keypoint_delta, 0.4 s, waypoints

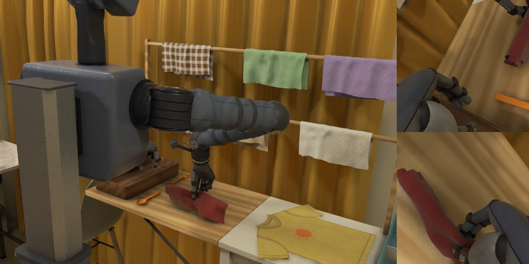R 10 619 1286, -16 90 -40, 34 43 84, 1, tips 16 40 123, 23 56 124, 7 57 124, -10 43 56, -22 42 51. L -183 578 1456, 0 100 0, -96 0 -29, 26, tips 15 -26 124, 24 -67 126, 6 -68 125, -10 -40 66, -21 -39 59. Base. Camera 680, 1 28 96, 100 -4 0

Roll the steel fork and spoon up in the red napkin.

R504477499515519539513509533t500513495i499496498m499493497r500500500l501499501 L500500500495499499504499502t500501500i500499500m501501501r500500499l500500500 B500500500
